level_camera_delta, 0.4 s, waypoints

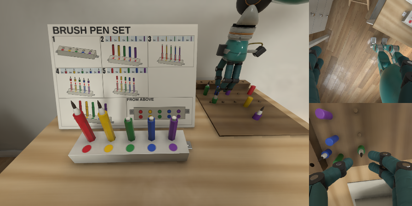R 240 193 370, 0 100 0, -8 0 -100, 26, tips 0 -22 145, 12 21 147, -12 21 147. L -410 -141 -45, 1 100 0, 91 -1 41, 126, tips 0 75 145, 12 -74 147, -12 -74 147. Base. Head -24 37. Camera 277, 0 60 80, 100 0 0

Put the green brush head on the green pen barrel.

R500552501500500500501t500499500i500500500m500500500 L500500500 B500500500
